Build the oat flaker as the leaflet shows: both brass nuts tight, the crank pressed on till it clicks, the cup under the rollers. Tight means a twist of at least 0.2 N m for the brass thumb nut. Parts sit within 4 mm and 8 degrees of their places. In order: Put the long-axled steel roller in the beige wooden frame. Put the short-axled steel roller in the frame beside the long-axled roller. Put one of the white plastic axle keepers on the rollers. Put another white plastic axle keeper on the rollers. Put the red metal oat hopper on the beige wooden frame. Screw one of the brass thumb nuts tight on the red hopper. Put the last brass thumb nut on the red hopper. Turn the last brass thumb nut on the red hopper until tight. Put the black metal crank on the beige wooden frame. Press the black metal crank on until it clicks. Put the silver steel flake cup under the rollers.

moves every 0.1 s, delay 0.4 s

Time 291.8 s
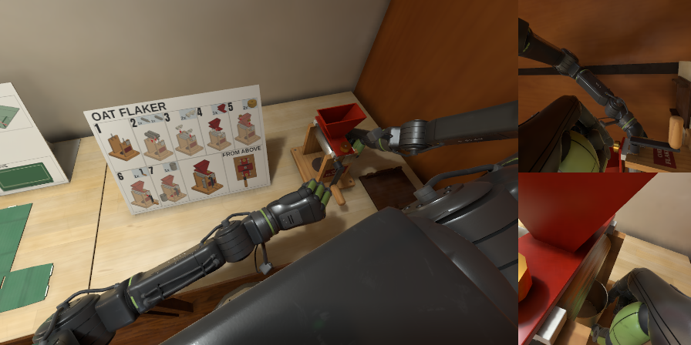C556 R565642365461592490474500597013t515527624i515567625m506544575r490540566l478539560e614541304 L534613317549531582421556526000t521456580i517452625m506456574r490460566l477461560e425614248 E471556

R496499498
R499499498500500501500
hold
hold
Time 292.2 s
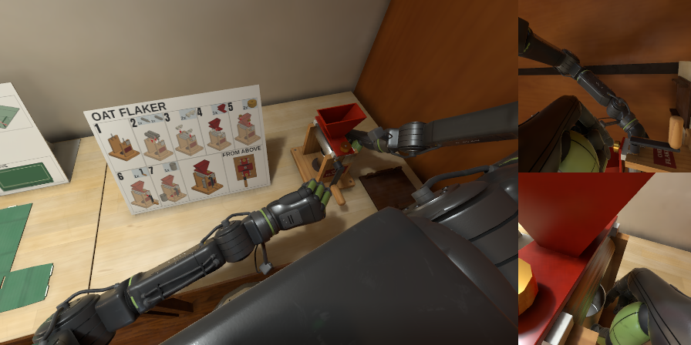C556 R561642364455589488474500597013t515527624i515567625m506544575r490540566l478539560e614542305 L534613317549531582421556526000t521456580i517452625m506456574r490460566l477461560e425614248 E471556

R498499498
R496499497
R495499497
R495499497
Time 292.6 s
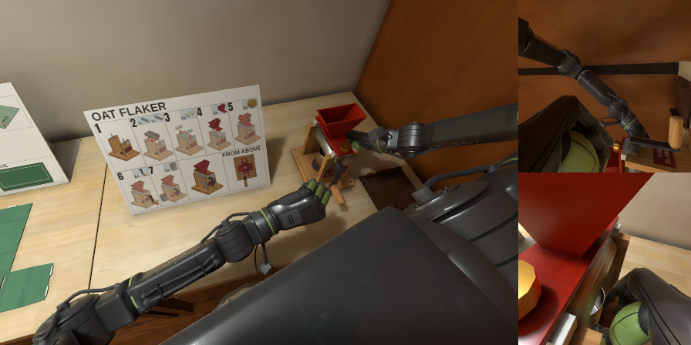C556 R561642364454588488474500597013t515527624i515567625m506544575r490540566l478539560e614542305 L534613317549531582421556526000t521456580i517452625m506456574r490460566l477461560e425614248 E471556

hold
hold
hold
R506493500501500496500 L490492499
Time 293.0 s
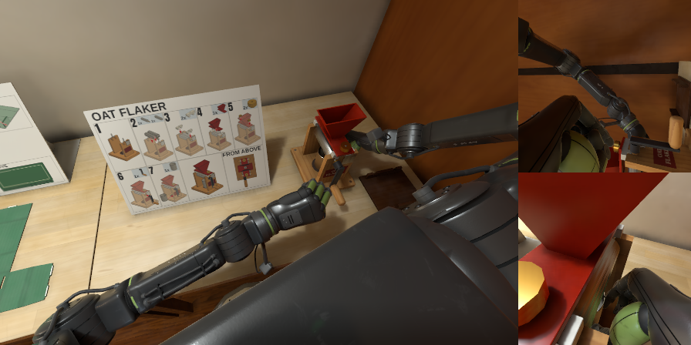C556 R560642363454588488474500597013t515527624i515567625m506544575r490540566l478539560e614543305 L534613317549531582421556526000t521456580i517452625m506456574r490460566l477461560e425614248 E471556

R512486501502500492500 L480484500
R517481501503500490500 L471477501
R518479497503500490500 L464473501
R517480487502500493500 L461470502
